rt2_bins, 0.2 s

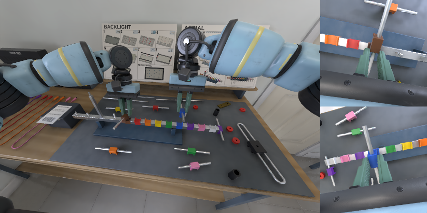R 505 -45 163, -29 1 -96, 1 100 1, 17. L 511 179 116, -29 -1 -96, 4 100 -2, 17. Base. Camera 210 8 431, 74 8 -67, 10 -99 0

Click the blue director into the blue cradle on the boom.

0 128 128 128 128 128 128 254 126 128 126 128 124 128 254 128 128 128
